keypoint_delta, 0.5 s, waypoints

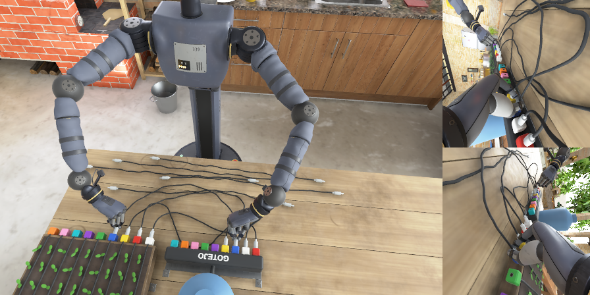R -380 945 359, -4 86 -51, 100 0 -9, 0, tips 20 37 125, 19 52 126, 7 45 62, -10 43 56, -22 41 51. L 59 945 318, -10 81 -58, 99 1 -16, 0, tips 19 -38 125, 17 -55 126, 7 -44 63, -10 -42 57, -22 -42 51. Base. Camera 990, 0 79 61, 100 -1 0

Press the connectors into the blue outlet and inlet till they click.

R501501503498498498498498498t496515495i500484494m500499501r500500500l501499501 L499502505503497497503497496t497487496i502514495m500500500r500500500l500500500 B501500500
